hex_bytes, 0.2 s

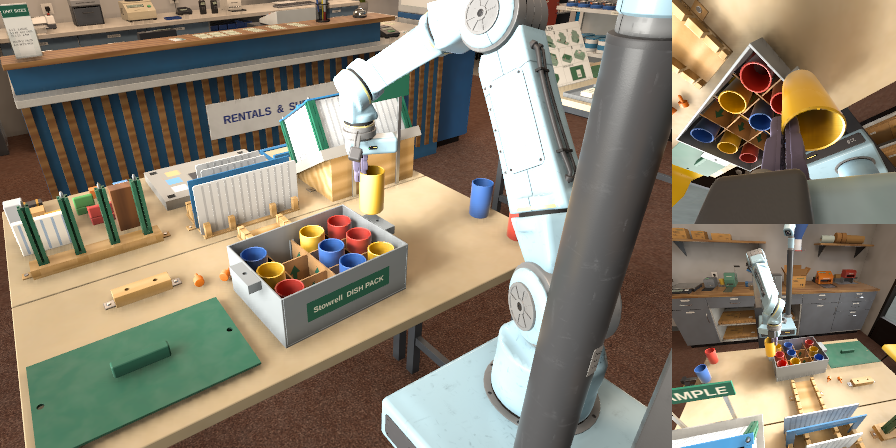R 39 443 983, 1 100 0, 100 -1 9, 2. Base. Camera 661, -1 50 87, 100 3 0

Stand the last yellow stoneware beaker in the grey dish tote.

68E60980C800800800FFF800800800
